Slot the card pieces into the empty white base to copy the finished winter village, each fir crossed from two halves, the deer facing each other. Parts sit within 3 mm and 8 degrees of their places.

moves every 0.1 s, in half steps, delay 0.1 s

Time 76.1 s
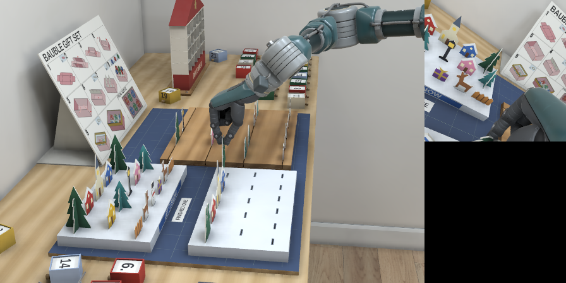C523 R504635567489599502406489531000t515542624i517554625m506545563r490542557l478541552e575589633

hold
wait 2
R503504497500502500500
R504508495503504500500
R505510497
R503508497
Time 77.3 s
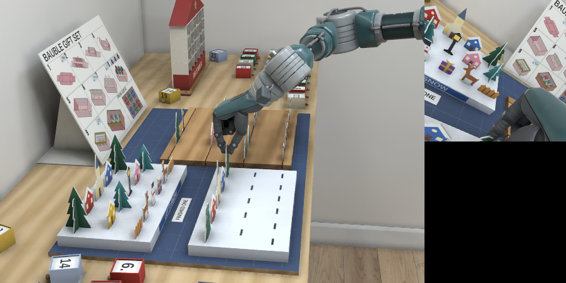C523 R505639566490599503406489533000t515542624i517554625m506545563r490543556l478542551e574591631

hold
hold
R503498497
hold
Rt501504499i500496499
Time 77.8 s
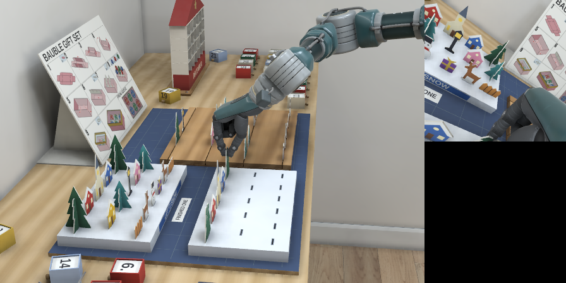C523 R505641566490599503406489533000t515542624i517554625m506545563r490543556l478542551e574591631

Rt500501500i500499500
R501496498t500499500i500501500
Rt500499500i500502500
Rt501498500i500502500
Rt501497500i500503500
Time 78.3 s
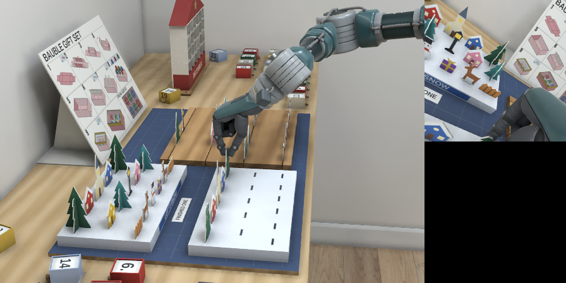C523 R505640566490599503406489533000t514540624i517555626m506545563r490543556l478542551e574591631

Rt500491500i499508500m500500502r500498504l500499503
Rm500499507r500499503
R503496497m500500505r500498507l501498506
R503484497t500497500i499502500m500500503l500499503
R502468501m500500502r500500504l500500503
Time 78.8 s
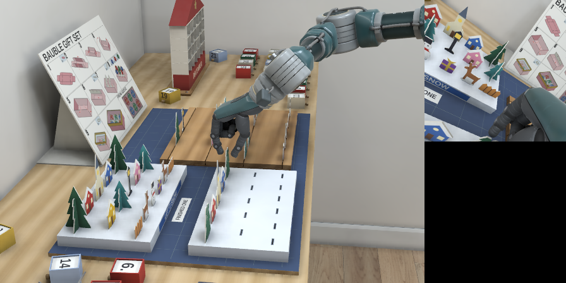C523 R505640566490599503406489533007t515531624i516563626m506544568r490541560l478540554e574591631

R499460528m500500502r500500502l500500502
R496464560m500500502r500500502
R495476591m500500502e541480562
R494484605m500500502r500500502l501500501e550484567
R493490613500498500500m500500502e558488568
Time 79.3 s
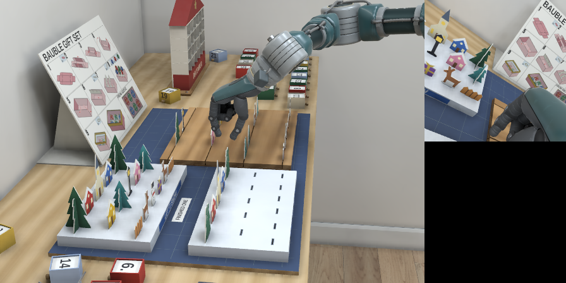C523 R504633577490599503406489532009t515530624i515564626m506544571r490541565l478540558e578587638

R493494613m500500502e557494560
R493494613499500502500m500500502l500499501e559492557
R493496613499500502500e559494551
R493496613e553490543
R493498613500498500500
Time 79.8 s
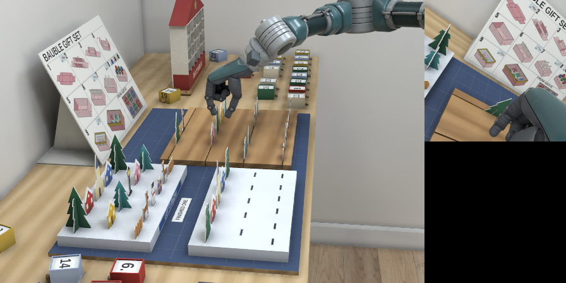C523 R501631606489599502406489532009t515530624i515564626m507544574r490541566l478539559e593585654

R492498607
R495500598
R496506575499500502500
R498508551
R499506526
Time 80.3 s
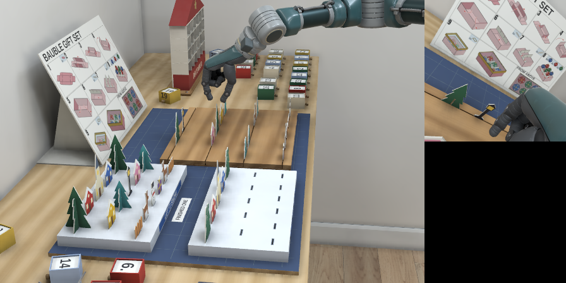C523 R499632631489599502405489531009t515530624i515564626m507544574r490541566l478539560e603584661

hold
hold
hold
hold
R503518497t500502501i500496500
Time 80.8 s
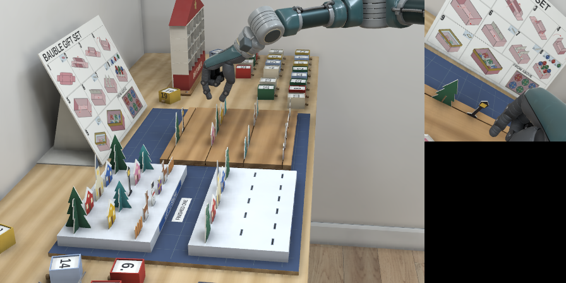C523 R498633635489599502406489531009t515530624i515564626m507544574r490541566l478539560e604584661

R504534495501500498500t500504501i500494500
R504538495t501505500i501494500
R503526497t500506500i501493500
R503514500t500506500i501493500
R503506500t500505499i501493499
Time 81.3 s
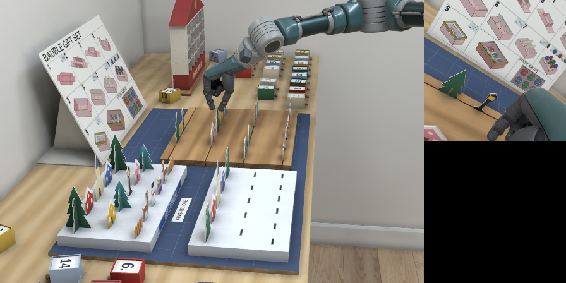C523 R499640635490599502405490531000t515536625i516556626m506544574r490541566l478539560e604587661

Rt500506499
Rt500504499i500495499
Rt501508497i501492497m500500498r500500498l501500498
Rt501510496i502488495m500500497r500500497
Ri502490496m500500497l501501497
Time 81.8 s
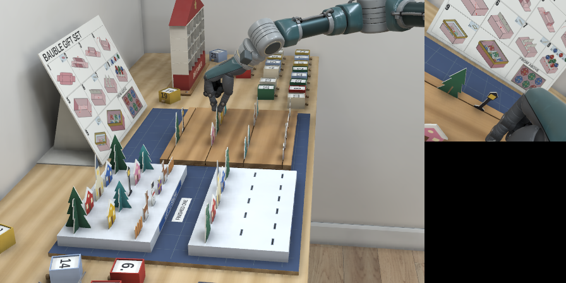C523 R499640635490599502405490531000t515538625i517550625m506544573r490541565l479539559e604587661

Ri501493497m500500497r500500497
R503496497i501495498m500500497r500500497l501500497
R503486497t502512496m500500497r500500497l500500498
R501470496
R501446490499498502500m500500497r500500497l500500498e500478503
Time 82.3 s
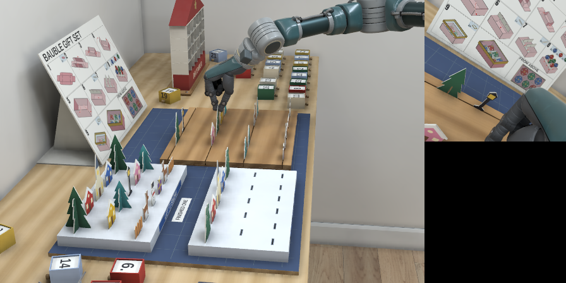C523 R499639635490599502405490531000t514537625i517549625m507544568r490540561l479540555e604587661

R502428476500492500500e494470500
R501420453500484500500
R497424424500476500500t503512496m500500497r500501498l500501498
R496438404500468500500
R496452391500462500500
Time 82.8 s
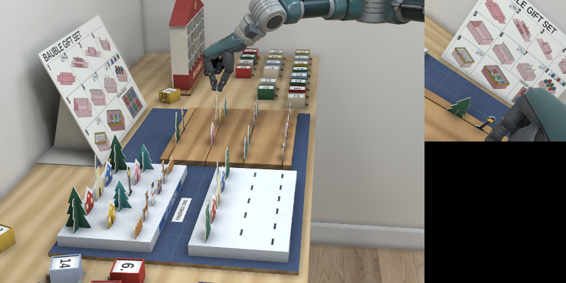C523 R498622624489599500402489519000t514537624i517549625m507544564r490541558l479540552e602581661

R496466385500460500500m500501499r499501499l500501499e464490477
R496474383499460502500e460488473
R496480383499460502500
R497484381499460502500t504513496r500501499
R497486381499460502500
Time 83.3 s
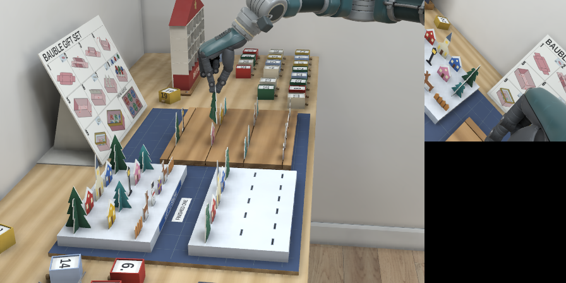C523 R497614596489599497402489485000t514537624i517549625m507545563r490542557l478541551e593578654

R497488381500460500500
R496488383500458500500e451498450
R497486381499458502500e451494447
R497486381497460500500
R497490381498460499500
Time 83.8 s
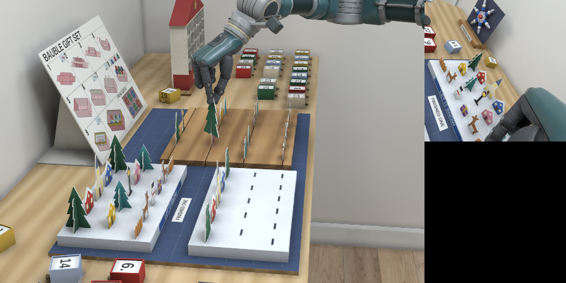C523 R497611566490599493413488452000t515537625i517549625m507545563r490543556l478541551e581577643

R494482381499460502500
R496486383499460502500
R497486381499460502500
R497488381500458500500e458496408
R495490380500458500500
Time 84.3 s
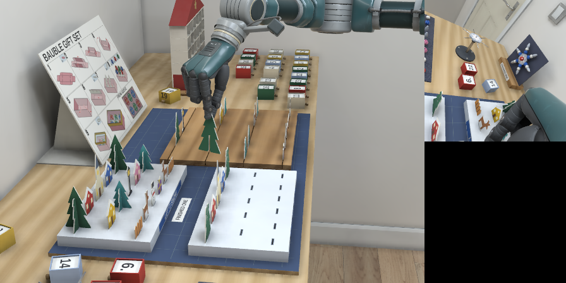C523 R496608537494599489435488425000t515537625i517549625m507545563r490543556l478541551e569578624

R494494381499460502500
R497504384497462500500
R498516392499464502500t504513496i500496499
R499526415500470500500e491502403
R500534448500482500500e497498439
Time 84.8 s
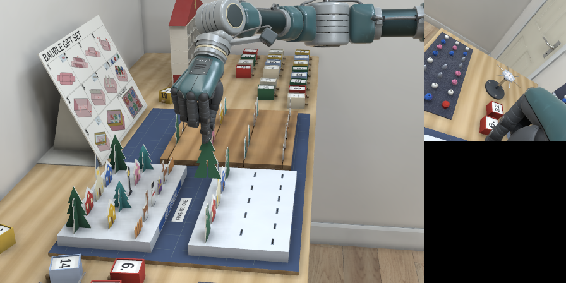C523 R495609508498599487464487408000t515538624i517550625m507545563r490543556l478541551e561579597

R500530479499492502500e498502472
R501518496t503512496i501493497
hold
hold
hold
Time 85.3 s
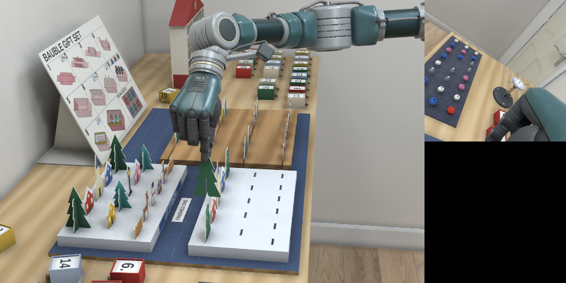C523 R495614504499599486469487406000t516538624i517550625m507545563r490543556l478541551e561579589

R503506497504498501500
R502514494509494502500e500492479
R505520491511492502500e498484472
R504518493511492502500
hold
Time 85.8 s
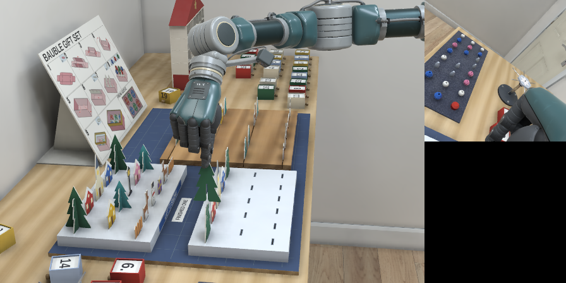C523 R495617503498600492473492404000t516538624i517550625m507545563r490543556l478541551e561578586

hold
hold
hold
R503500500
R503502500502500501500
R502502501
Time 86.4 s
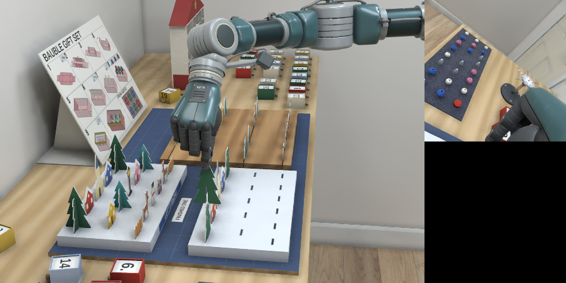C523 R495618503498600494475493403000t516538624i517550625m507545563r490543556l478541551e561577584

hold
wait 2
R504500498
R504504495500502500500
R503512497
R504522498500500500500
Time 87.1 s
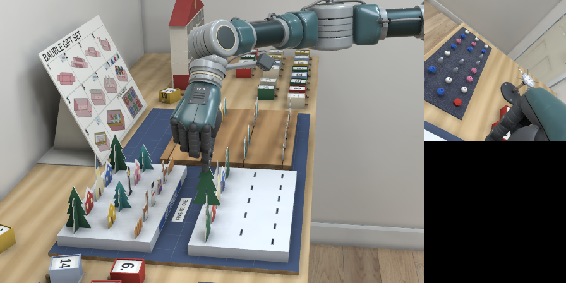C523 R495619503497600494474494404000t516538624i517550625m507545563r490543556l478541551e561577584

R503534500500496500500
R503538500500492500500
R503526500
hold
hold
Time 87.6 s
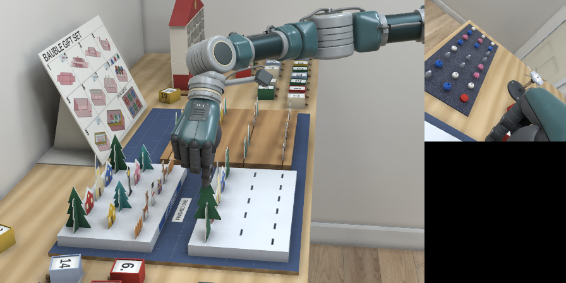C523 R495626503498600494477494403000t516538624i517550625m507545563r490543556l478541551e561582583

hold
hold
hold
R503496497
hold
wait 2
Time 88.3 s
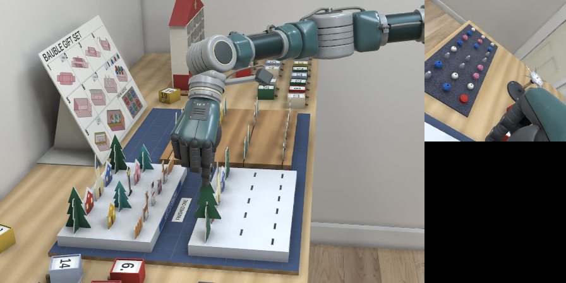C523 R495626502498600494477494403000t516538624i517550625m507545563r490543556l478541551e561582583

R503510500
R503522500
R501530498
R500528500
R503526500
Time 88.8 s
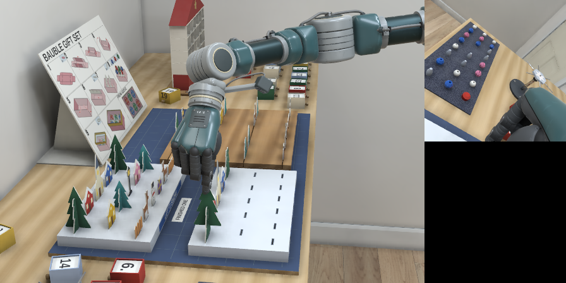C523 R495630502498600494477494403000t516538624i517550625m507545563r490543556l478541551e561584583

R504526501
R504522501
R502516501
R501508498
hold
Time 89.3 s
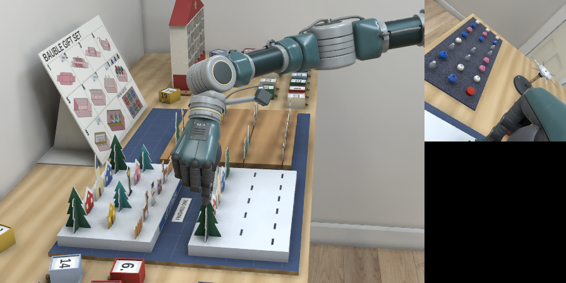C523 R494635503498600494477494403000t516538624i517550625m507545563r490543556l478541551e561587582

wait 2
R503500500t501506498i500497499
R503498500t499500500i500501500
Rt500499500
Rt501499500i500502501
Rt501499499i499504501
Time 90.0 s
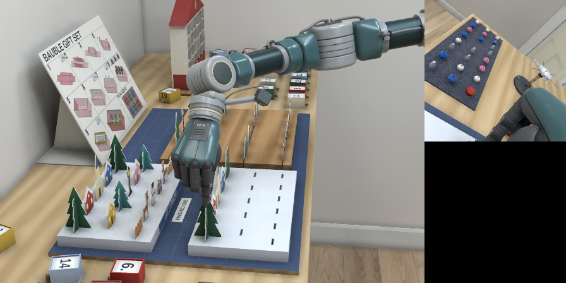C523 R494635503498600494477494403000t515536625i517550625m507545563r490543556l478541551e561587582

Rt501499499i499505501
Rt500493499i498514500m500499504r500500503l500500502
Rt500489500i497520501m500499506r500499504l500499503
Rt500492500i499512499m500500506r500498507l501498506
Rt500498500i500504499m500500503l500499503
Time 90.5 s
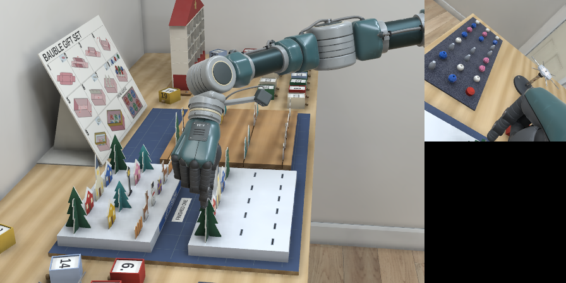C523 R494635503498600494477494403008t515529624i515561626m507544566r490542558l478541552e561587582

R503488500t500503500i501498499m500500502r500500503
R503470500i500498500m500500502r500500502l500500502e498482499
R501454514500506500500r500500502e496472517
R497450543500518500500m500500502r500500502e499470557
R492458577499530502500m500500502r500500502l501500502e500476589
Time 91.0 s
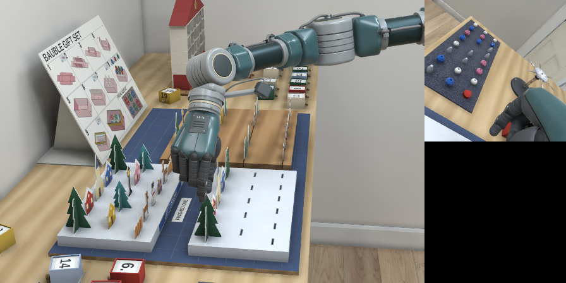C523 R494630503498600494476494403011t515529624i515565625m507544571r490541564l478540557e561584584

R486472605497540500500m499500502e510478611
R486486617497546500500m499500502
R485496622498550499500m500500502
R485500619498550499500
R483500618500548500500
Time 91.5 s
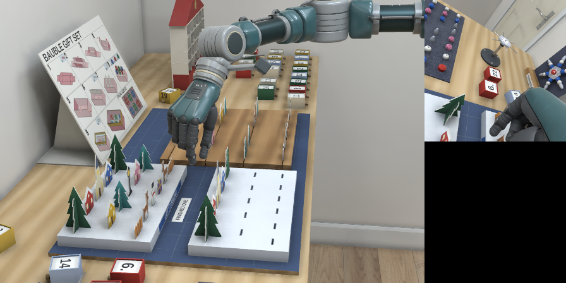C523 R490624528495600494445492417010t515529624i515564625m506544574r490541566l479540559e564578610

R484502616500548500500e530484576
R483502618499548502500e531482569
R483502618499550502500e531486561
R483504618500550500500e532488552
R484502616500548500500e527492545
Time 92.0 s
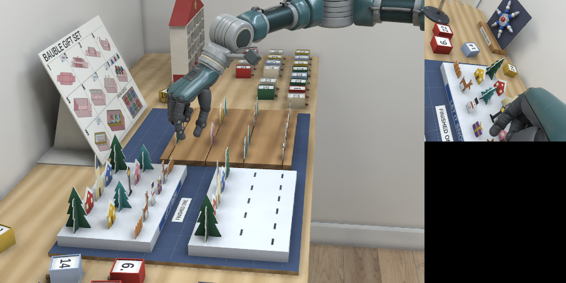C523 R485625558493600495416491447010t515529624i515564625m507544574r490541566l479540559e571574629

R483502618500548500500e530492542
R483498618499548502500
R485506619500550500500
R483502618500550503500
R484506616500548503500
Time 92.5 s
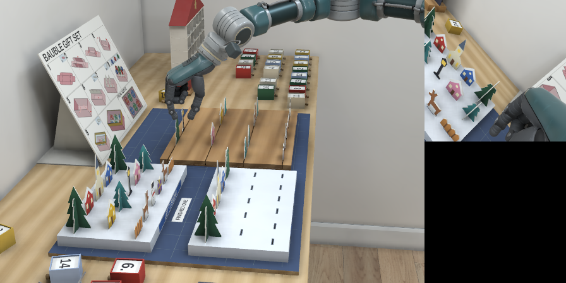C523 R480626589491600497401491486010t515529624i515564625m507544574r490541566l479540559e578573640

R484510613502546501500e511502512
R484514608502544501500e506500505
R487518589502538501500
R492526562500528500500
R497522534500516500500
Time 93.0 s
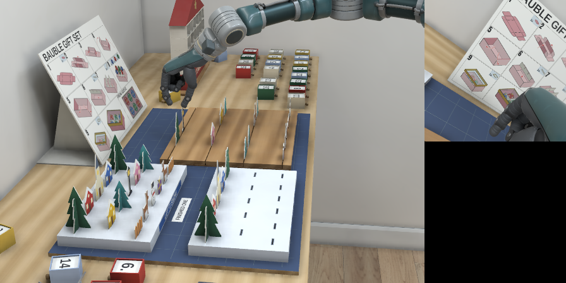C523 R475629616489599501404489524010t515529624i515564625m507544574r490541566l479540559e581573643

hold
hold
hold
hold
hold
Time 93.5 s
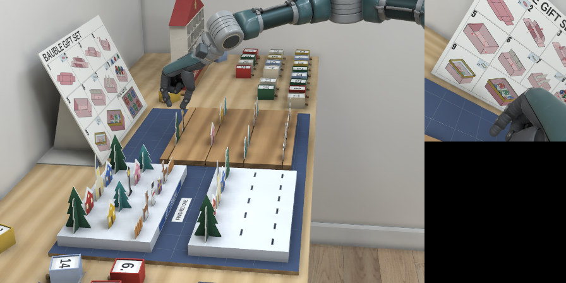C523 R474632621490599502406490531010t515529624i515564625m507544574r490541566l479540559e581575643

hold
hold
R501500496
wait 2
R503498497
hold
R503500497t500502500i500497500
R503516500t499504500i500495500
R503534500502500501500t500504500i501495500
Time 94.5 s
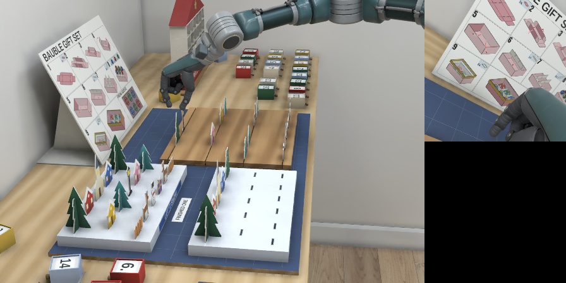C523 R474633621490599502406490531009t515530624i515563626m507544574r490541566l479540559e581575642

R503540500t500504500i501495500
R501528498t500504500i501495500
R501516498t500504500i500495500
Rt500504500i500495500
Rt500504500i501495499
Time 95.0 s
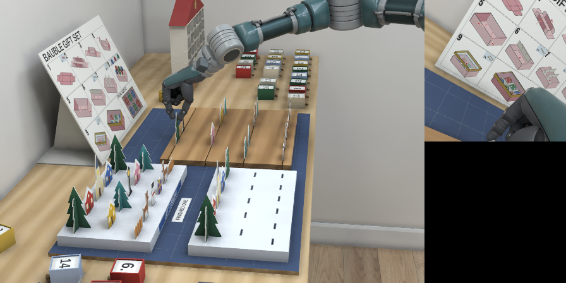C523 R474640621489599502406489531000t515536624i516555626m507544574r490541566l479540559e580579642

Rt500504500
Rt500501500i500499500
Rt500504499i500495499m500500499r500500499
Rt500508497i501490497m500500497r500500497l500500498
Rt501509497i502489496
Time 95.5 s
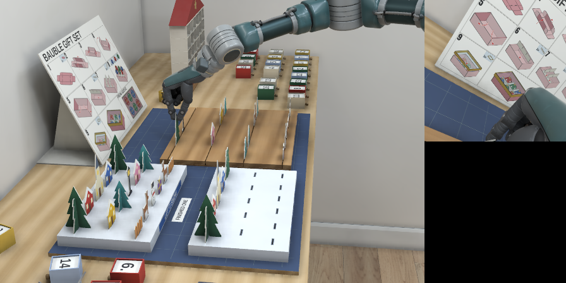C523 R474640621489599502406489531000t515538624i516552626m507544574r490541566l479540559e580579642

Rt501511496i502489496m500500497r500500497l501500497
R503488497m500500497r500500497
R503474497m500500497r500500497l501501498
R510462482500488500500t502510497m500500497r500500497l500500498
R522460459500468500500e517480520
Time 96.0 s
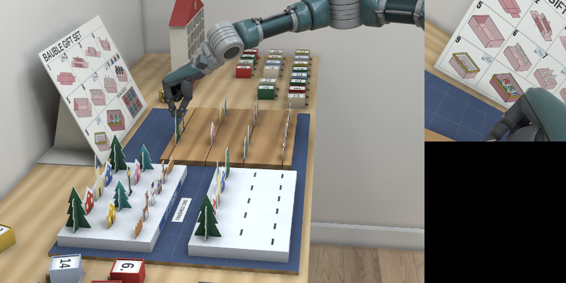C523 R474637621489599502405489531000t515539624i517551626m507544569r490541561l479540555e580578642

R535460438500450500500m500500497r500500497l500500498
R541464427500442500500
R544466422500438500500m500500497r500501497l500501498
R542468420500436500500
R544468422500436500500
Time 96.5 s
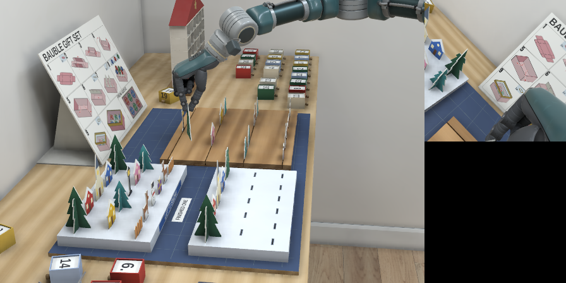C523 R483628605489599498402489487000t515539624i517551626m507544565r490541557l479541552e586574648

R544470422500436500500m500501498r499501499l500501499
R544472422500438500500
R542472420500438500500
R542472420498436499500e483504486
R542472420498436499500
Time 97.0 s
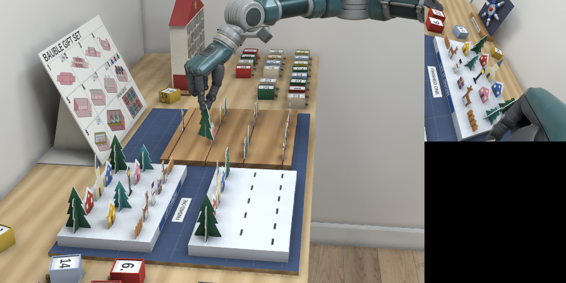C523 R493621586491599493423488438000t515539624i517551626m507545562r490542556l478542551e587575649

R543474423500438500500
R543478423500438500500
R536486434500446500500
R527498450500460500500
R518506470500476500500
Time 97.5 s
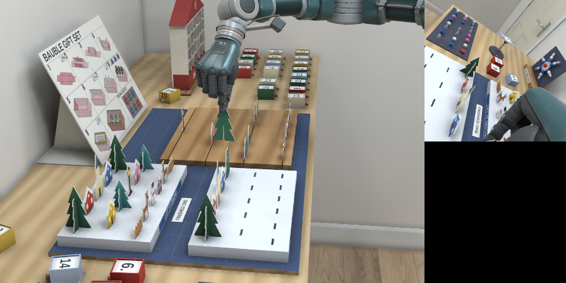C523 R503616568496599489462488408000t515539624i517551626m507545562r490542556l478542551e581577643

R508502488500490500500
hold
hold
hold
R503508497
R501516498497502500500
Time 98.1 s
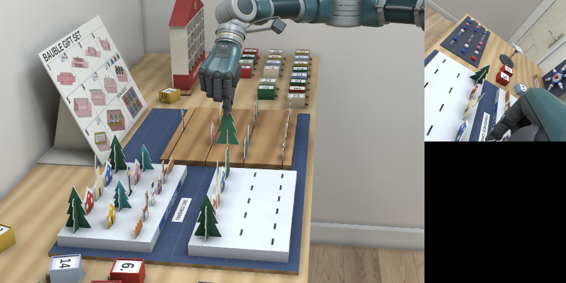C523 R505617566497599489469488406000t515539624i517551626m507545562r490542556l478542551e579578641

R501524498
R501526498500500500500e498506499
R501532498500496500500
R501534498500494500500t503510496r500501499
R501524498500494500500
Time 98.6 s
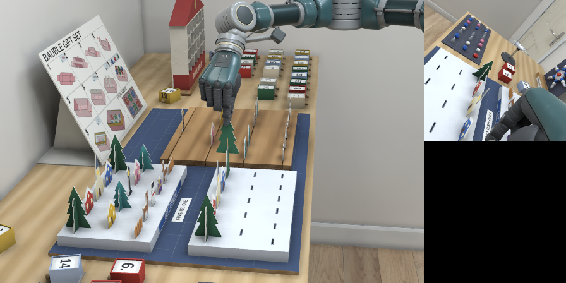C523 R504623566497599488469487406000t515539624i517551626m507545562r490542556l478542551e579581641

R503510497
hold
hold
hold
hold
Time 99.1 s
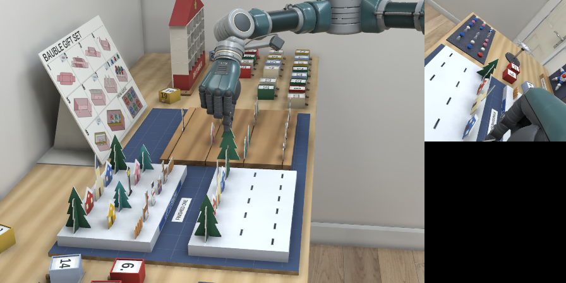C523 R505626566497599488472487405000t516539624i517551626m507545562r490543556l478542551e579583640

R501510498499494502500
R500522500497488503500
R501530498497488503500
R501528498
R503526497
R503524497
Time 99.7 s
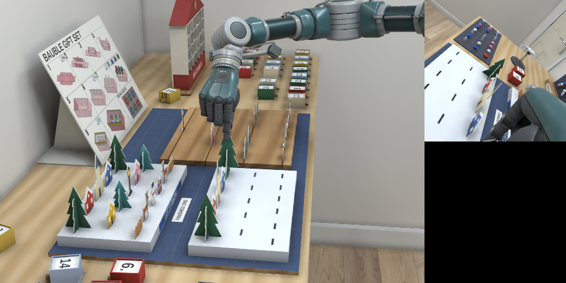C523 R504631566497599486478485403000t516539624i517551626m507545562r490543556l478542551e579586639

R501520498
R501516498
hold
hold
hold
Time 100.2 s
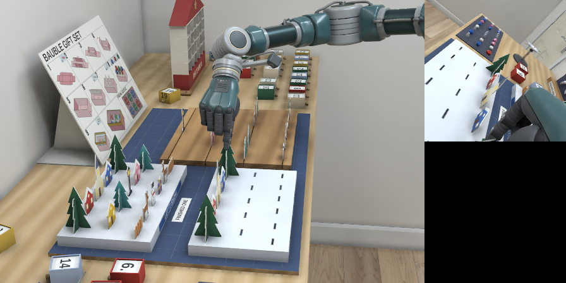C523 R504636566496599486478485404000t516539624i517551626m507545562r490543556l478542551e579589639

hold
Rt501507498i501492497
R503498497t500502499i500497499
Rt500499500i500501500
Rt500499500i500501500
Rt500498500i500502500
Ri500502500
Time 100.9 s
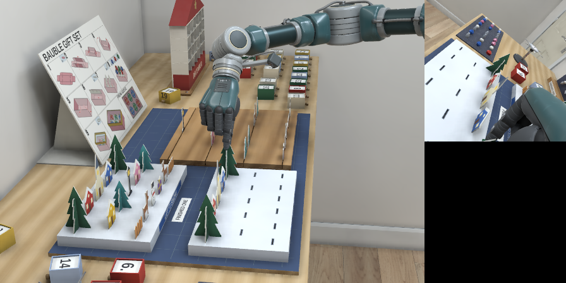C523 R504635566497599486478485403000t516538624i516553626m507545562r490543556l478542551e579589639

R501500498t500494500i499507500m500500502r500499501l500499501
Rt500489500i499511500r500497503l500500503
Rt500487501m500499507r500498506l500499504
Rt499487501i499505500m500497506r500499504l501497504
Rt499489501m500499507r500500503l501498505
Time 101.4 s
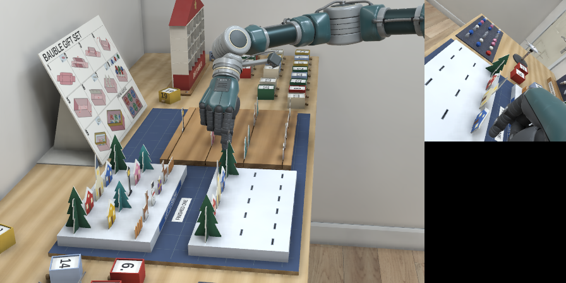C523 R504635566496599486478485404011t516528624i516564626m507544567r490540560l478541554e579589639

Rt499500500m500500505r500501504
Rt500506500r500500504
R503488497t500508500r500500502l500500502
R503472497m499500501r500500502
R502458510502506501500
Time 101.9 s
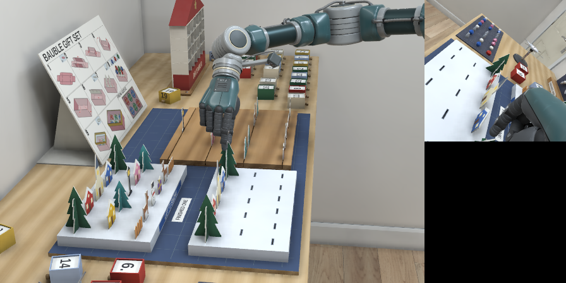C523 R504635566497599486478485404011t515528624i515564626m507543573r490540565l478539559e579589639

R502452531502518501500l501500500e516466527
R500460561500536500500
R501480588501550498500
R502500605501560498500
R501506609501562498500
